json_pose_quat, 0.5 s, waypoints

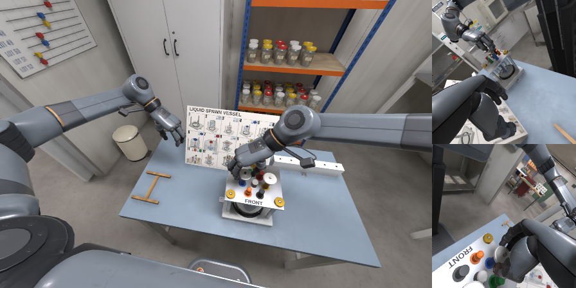R 394 -33 247, 1 1 -100, -27 96 0, 34, tips 17 21 123, 26 70 124, 6 71 124, -14 43 57. L 517 268 223, 0 0 -100, 26 97 0, 48, tips 17 -15 123, 27 -79 125, 6 -79 125, -13 -40 67. Base. Head 10 48. Camera 128 14 673, 66 12 -74, 18 -98 0
{"right": {"position": [0.394, -0.033, 0.247], "rotation": [0.005, -0.134, 0.991, 0.003], "gripper": 0.034, "thumb": [0.017, 0.021, 0.123], "index": [0.026, 0.070, 0.124], "middle": [0.006, 0.071, 0.124], "ring": [-0.014, 0.043, 0.057]}, "left": {"position": [0.517, 0.268, 0.223], "rotation": [0.001, -0.129, -0.992, 0.002], "gripper": 0.048, "thumb": [0.017, -0.015, 0.123], "index": [0.027, -0.079, 0.125], "middle": [0.006, -0.079, 0.125], "ring": [-0.013, -0.040, 0.067]}, "base": [0.000, 0.000, 0.000], "head": [0.179, 0.839]}

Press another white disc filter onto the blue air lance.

{"right": {"rotation": [0.005, -0.142, 0.990, 0.003], "gripper": 0.039, "thumb": [0.018, 0.017, 0.124], "index": [0.026, 0.073, 0.124], "middle": [0.006, 0.074, 0.125], "ring": [-0.013, 0.042, 0.057]}, "left": {"gripper": 0.049, "index": [0.026, -0.080, 0.125], "middle": [0.006, -0.080, 0.125]}, "base": [0.000, 0.000, 0.001], "head": [0.170, 0.840]}
